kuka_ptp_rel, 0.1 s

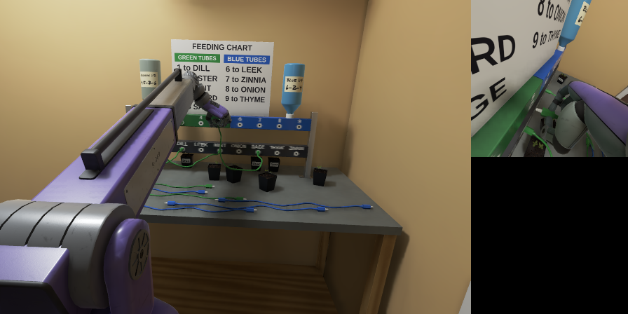R joints -23 105 252 -37 -86 94, 820 211 222, 32 13 -94, 39 -92 0, 0, tips 16 35 106, 20 57 102, 7 31 73, -8 28 69, -16 29 61. Torso joints 570. Base. Camera -89 -281 402, 87 40 -28, 42 -91 3

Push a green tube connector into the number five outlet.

PTP_REL {A1 -0.14, A2 -0.02, A3 1.1, A4 -0.24, A5 -0.40, A6 0.47}
